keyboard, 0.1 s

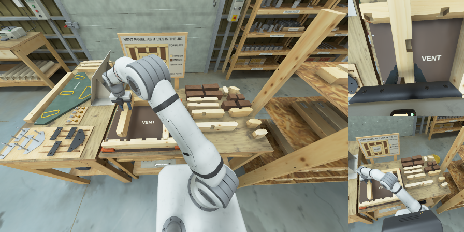R -310 566 508, 0 100 0, 100 0 6, 37. Base. Head -2 52. Camera 718, 0 79 62, 100 0 0

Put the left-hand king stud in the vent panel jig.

> a2 f2 x11
